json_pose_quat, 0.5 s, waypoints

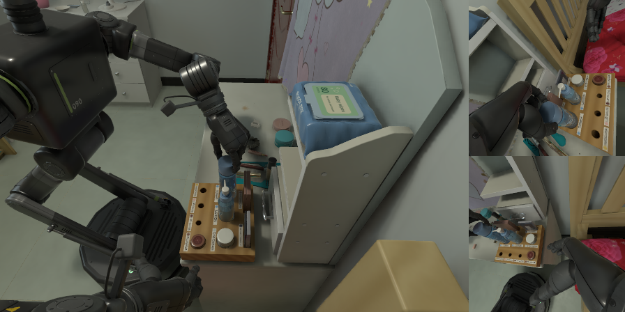R 446 -351 164, -41 67 -62, 87 7 -49, 96, tips 15 -12 123, 21 106 124, 4 106 125, -13 107 122, -28 104 102. L 505 -83 172, 1 1 -100, -82 58 0, 26, tips 15 -17 124, 16 -71 126, 7 -45 63, -10 -42 56, -22 -42 51. Base. Camera 608 -510 639, -14 69 -71, 98 20 0
{"right": {"position": [0.446, -0.351, 0.164], "rotation": [0.430, -0.676, -0.593, -0.076], "gripper": 0.096, "thumb": [0.015, -0.012, 0.123], "index": [0.021, 0.106, 0.124], "middle": [0.004, 0.106, 0.125], "ring": [-0.013, 0.107, 0.122], "little": [-0.028, 0.104, 0.102]}, "left": {"position": [0.505, -0.083, 0.172], "rotation": [0.007, -0.460, 0.888, 0.005], "gripper": 0.026, "thumb": [0.015, -0.017, 0.124], "index": [0.016, -0.071, 0.126], "middle": [0.007, -0.045, 0.063], "ring": [-0.010, -0.042, 0.056], "little": [-0.022, -0.042, 0.051]}, "base": [0.000, 0.000, 0.000]}

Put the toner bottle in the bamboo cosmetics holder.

{"left": {"position": [0.505, -0.082, 0.159], "gripper": 0.011, "thumb": [0.017, -0.040, 0.119], "index": [0.018, -0.049, 0.118], "middle": [0.007, -0.044, 0.063], "little": [-0.021, -0.041, 0.052]}}
